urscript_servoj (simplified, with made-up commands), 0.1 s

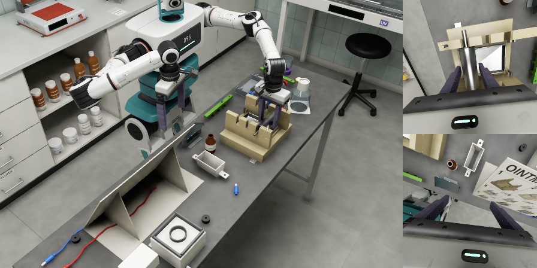R joints 117 74 -86 124 -66 110 -136, 320 -320 225, 0 0 -100, 18 -98 0, 128. L joints 103 -6 -109 46 -67 85 -44, 562 -19 105, 0 1 -100, -100 5 0, 54. Torso joints 380. Base. Camera 1046 -1166 1122, -43 61 -66, 82 58 0
right: servoj([2.0437, 1.3000, -1.5034, 2.1591, -1.1550, 1.9232, -2.3805])
right: rq_move(0)
left: servoj([1.7926, -0.1015, -1.9086, 0.8061, -1.1682, 1.4809, -0.7664])
left: rq_move(147)
set_torso([0.380])
set_base([0.000, 0.000, 0.0000])

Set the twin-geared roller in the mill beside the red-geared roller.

left: servoj([1.8049, -0.0969, -1.9027, 0.8114, -1.1642, 1.4914, -0.7644])
set_base([0.000, 0.000, 0.0001])
